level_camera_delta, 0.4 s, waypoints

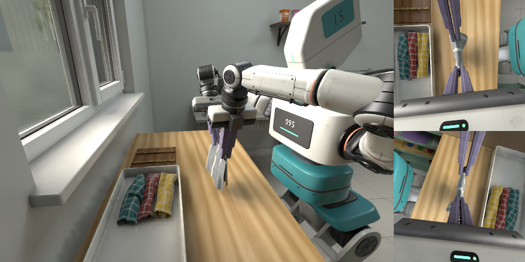R 64 298 699, 11 88 -45, -97 0 -24, 3. L 86 298 602, -7 97 25, 97 0 24, 9. Base. Camera 485, -1 34 94, 100 1 0

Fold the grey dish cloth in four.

R495502441500510501498 L490503439499510502497 B499500500
